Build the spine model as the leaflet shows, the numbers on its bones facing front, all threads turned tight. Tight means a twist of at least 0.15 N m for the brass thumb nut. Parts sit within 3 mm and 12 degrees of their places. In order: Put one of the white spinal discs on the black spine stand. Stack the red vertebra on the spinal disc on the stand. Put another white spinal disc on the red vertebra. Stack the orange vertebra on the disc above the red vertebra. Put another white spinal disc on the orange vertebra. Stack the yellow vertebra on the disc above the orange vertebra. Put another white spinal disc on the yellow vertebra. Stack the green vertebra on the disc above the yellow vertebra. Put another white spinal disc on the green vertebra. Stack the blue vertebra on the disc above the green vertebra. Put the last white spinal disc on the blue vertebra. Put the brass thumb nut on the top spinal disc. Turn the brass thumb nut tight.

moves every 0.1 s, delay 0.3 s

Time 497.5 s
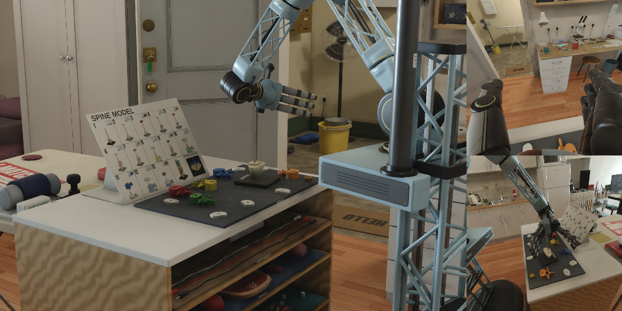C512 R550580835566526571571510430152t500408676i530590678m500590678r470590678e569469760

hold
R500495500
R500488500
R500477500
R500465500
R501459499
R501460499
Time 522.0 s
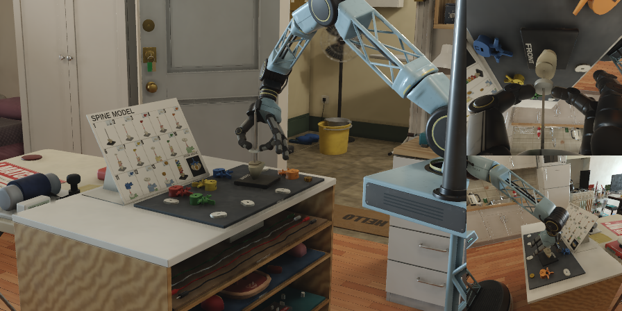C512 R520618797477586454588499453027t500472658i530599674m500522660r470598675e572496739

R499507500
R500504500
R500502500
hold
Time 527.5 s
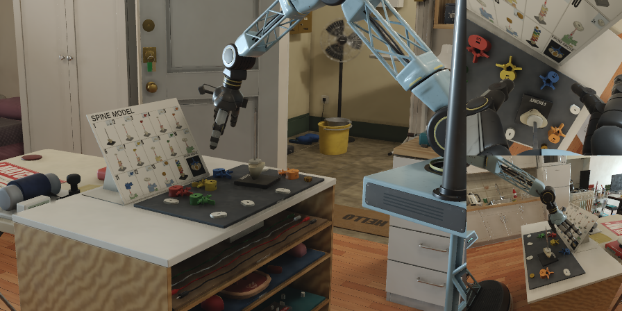C512 R487605803475595516502484599107t500431676i530624657m500561678r470624657e574481720

R485503479511466492500t500508500m500488500
R485504480510466492500t500509500m500495500
R485505479509466492500t500509500m500495500
R486505479508466491500t500509500m500496500
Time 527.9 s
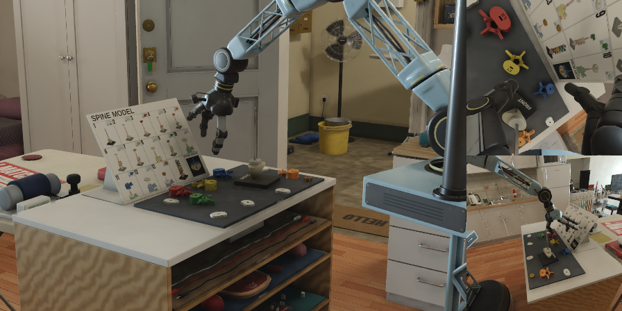C512 R480606794475595520451469581085t500439676i530624657m500547678r470624657e574480717

R485505480507466491500t500509500
R484506480506465490500t500510500
R485507480505465490500t500505500i500499501m500492499r500499501
R484508480503466490500t500501500i500501500m500499500r500501500
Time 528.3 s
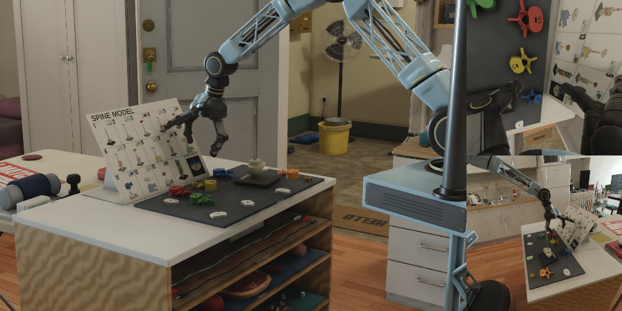C512 R474608785477595520413470540070t500449676i530624657m500542678r470624657e573481718

R484507481502466489500t500502500m500501500
R484508481500465489500t500503500
R484508481498465489500
R484508482497466488500
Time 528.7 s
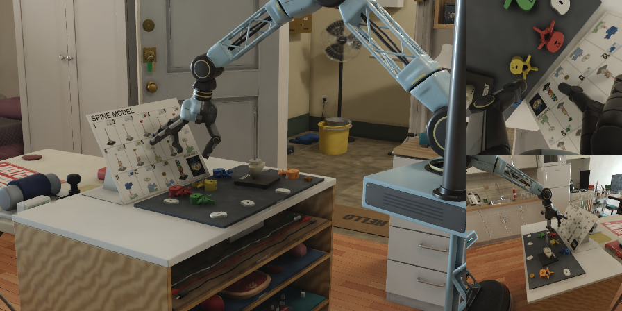C512 R467612776483598514402485487062t500453676i530625656m500539678r470625657e569486723

R484508483494467488500
R483509483492467488500
R485511485491469489500
R487513485490473490500
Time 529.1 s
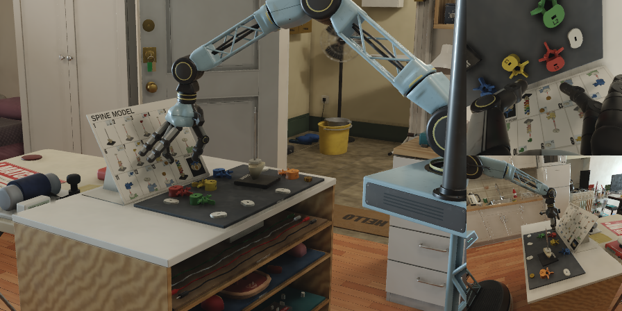C512 R460615767496600504421499439061t500456676i530624658m500541678r470625657e563498730

R491515489492481492500
R495515493495489495500
R499509496497495498500
R500502499
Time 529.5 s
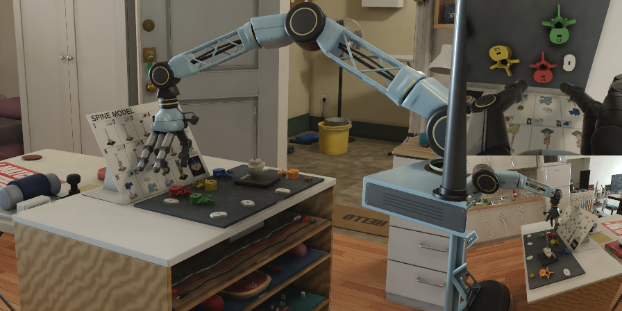C512 R455620761512599492451498413061t500456676i530624658m500541678r470625657e552516734

hold
hold
R501505502500501500500t500499500m500502500
R502510504500502500500t500498500m500503500
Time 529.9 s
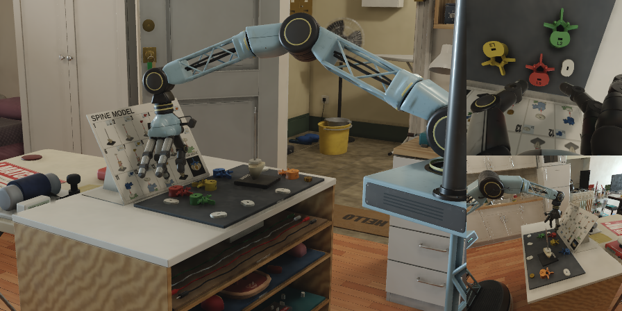C512 R455622760514599490456497410061t500456676i530624658m500541678r470625657e551519735

R503519506500503499500
R503525506500503500500
R502526504500502500500
R502521502
